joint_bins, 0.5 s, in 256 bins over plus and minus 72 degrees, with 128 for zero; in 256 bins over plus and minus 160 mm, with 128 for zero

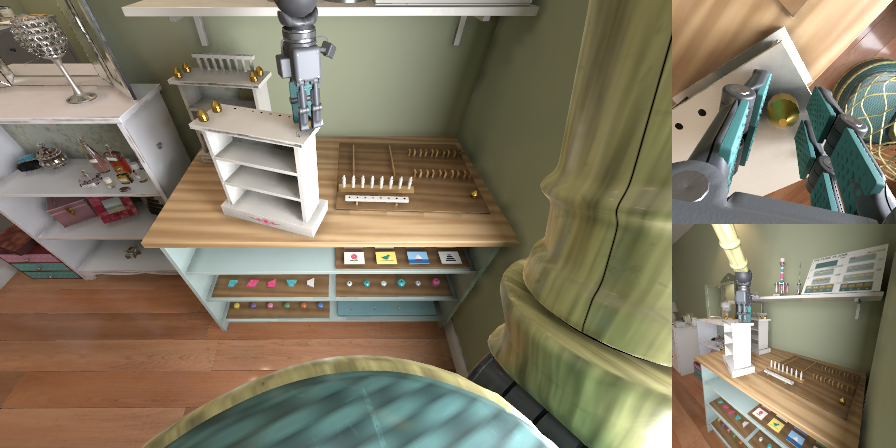R joints 159 7 6 102 -10 -58 98, 709 -226 328, 0 0 -100, -100 0 0, 33. Torso joints 516. Base. Camera 123 -34 614, 63 -28 -73, -42 -91 0

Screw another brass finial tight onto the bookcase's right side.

127 136 135 128 117 126 102 31 128 128 128 128
